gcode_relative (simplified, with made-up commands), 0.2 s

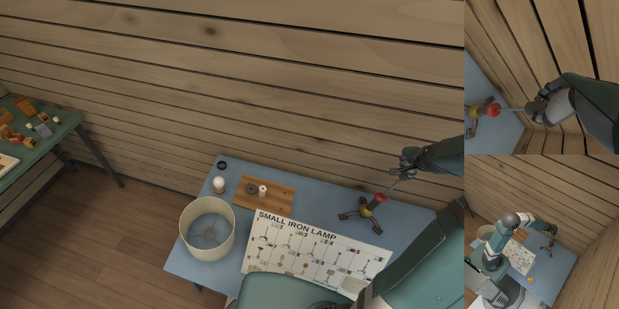R 591 -226 1092, 4 -37 -93, 100 6 2, 21, tips 15 28 124, 24 63 125, 6 64 125. Base. Camera 12 197 1692, 60 20 -78, 32 -95 0

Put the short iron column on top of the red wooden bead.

G91 G1 X0.2 Y0.1 Z-10.5 A0.0 B0.0 C0.0 S6.2
